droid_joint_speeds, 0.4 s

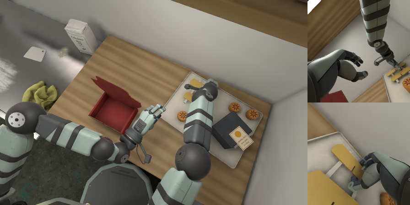R joints 108 21 21 47 26 -17 -18, 707 -384 789, 2 0 -100, 92 -39 2, 28, tips 13 11 91, 13 67 92, 5 36 63, -8 34 56. L joints 107 -6 75 105 40 78 -24, 495 -197 952, 71 -42 -57, -54 19 -82, 24, tips 13 -21 104, 20 -58 105, 5 -58 105, -8 -34 56. Torso joints 589. Base. Camera 327 -224 1522, 33 10 -94, 23 -97 -2

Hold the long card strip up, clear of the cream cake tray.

[0.00, 0.00, 0.00, 0.00, 0.00, 0.00, 0.00, 0.73, -0.001, 0.003, -0.002, 0.003, -0.009, -0.002, 0.000, 0.000, -0.003, 0.000, 0.000, -0.003, 0.00, 0.00, 0.00, 0.00, 0.00, 0.00, 0.00, 0.70, 0.000, 0.000, 0.000, 0.000, 0.000, 0.000, 0.000, 0.000, 0.000, 0.000, 0.000, 0.000, 0.000, 0.000, 0.000, 0.000]
